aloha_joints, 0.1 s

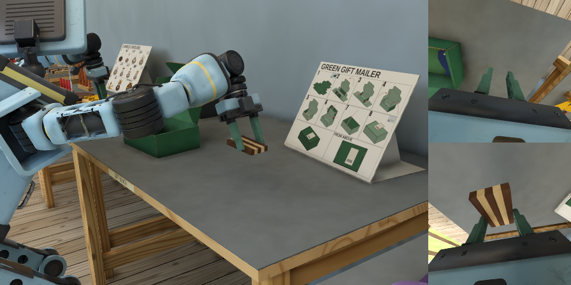R joints 147 64 -99 86 -106 107 -77, 546 -541 122, 2 -41 -91, 100 5 0, 54. L joints 154 58 -92 121 106 -97 64, 451 259 152, 15 1 -99, 0 100 1, 30. Torso joints 260. Base. Camera -157 -1509 473, 50 82 -28, 84 -54 -6
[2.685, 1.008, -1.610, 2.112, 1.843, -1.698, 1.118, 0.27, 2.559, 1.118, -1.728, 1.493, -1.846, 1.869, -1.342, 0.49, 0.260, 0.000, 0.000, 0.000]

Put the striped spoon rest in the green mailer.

[2.684, 1.008, -1.611, 2.113, 1.841, -1.696, 1.118, 0.27, 2.564, 1.132, -1.696, 1.668, -1.767, 1.883, -1.306, 0.42, 0.260, 0.000, 0.000, 0.000]
